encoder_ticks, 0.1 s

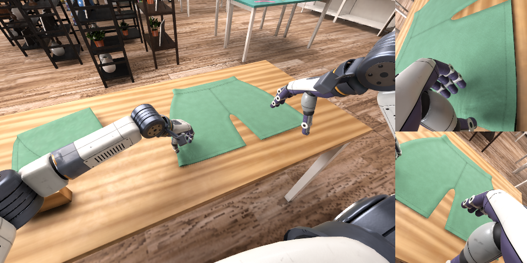R joints -10 65 49 138 78 -102 27, 357 -397 231, 0 0 -100, 100 0 0, 96, tips 15 -12 123, 21 106 124, 4 106 125, -13 107 122, -28 104 102. L joints 68 10 -81 87 57 -58 17, 528 -138 34, 1 -1 -100, -50 87 -1, 48, tips 14 -15 125, 22 -78 125, 3 -79 125, -13 -77 122, -28 -80 109. Torso joints 635. Base. Head -22 47. Camera 124 -31 547, 63 -26 -73, -38 -92 0
1935,2783,2604,3614,2931,889,2359,96,15,-12,123,21,106,124,4,106,125,-13,107,122,-28,104,102,2822,2164,1131,3042,2702,1392,2246,48,14,-15,125,22,-78,125,3,-79,125,-13,-77,122,-28,-80,109,635,0,0,2048,1793,2580

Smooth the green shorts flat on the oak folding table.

1935,2782,2604,3614,2931,889,2359,96,15,-12,123,21,106,124,4,106,125,-13,107,122,-28,104,102,2823,2159,1131,3038,2701,1392,2247,57,15,-10,125,21,-83,125,3,-83,125,-13,-83,122,-28,-86,109,635,0,0,2048,1793,2580
